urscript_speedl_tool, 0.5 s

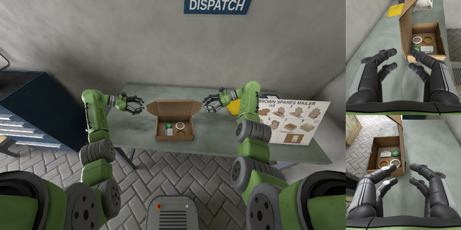R 219 542 533, -82 57 6, 6 -2 100, 28, tips 18 -22 146, 18 22 147, -18 22 146, -18 -22 147. L -202 527 511, 82 51 25, 15 22 -96, 28, tips 18 22 147, 18 -22 147, -18 -22 147, -18 21 146. Base. Head 0 50. Camera 731, 0 77 64, 100 0 0

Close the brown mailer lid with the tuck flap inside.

speedl(in_tool([0.000, 0.001, 0.001, 0.01, -0.01, 0.04]), a=5) # right
rq_move(198) # right
set_thumb([0.000, 0.000, 0.000]) # right
set_index([0.000, 0.000, 0.000]) # right
set_middle([0.000, 0.000, 0.000]) # right
set_ring([0.000, 0.000, 0.000]) # right
speedl(in_tool([-0.022, -0.017, 0.016, -0.12, -0.07, -0.30]), a=5) # left
rq_move(199) # left
set_thumb([0.000, 0.000, 0.000]) # left
set_index([0.000, 0.000, 0.000]) # left
set_middle([0.000, 0.000, 0.000]) # left
set_ring([0.000, 0.000, 0.000]) # left
set_base([0.000, 0.000, 0.000])
set_head([0.00, 0.00])
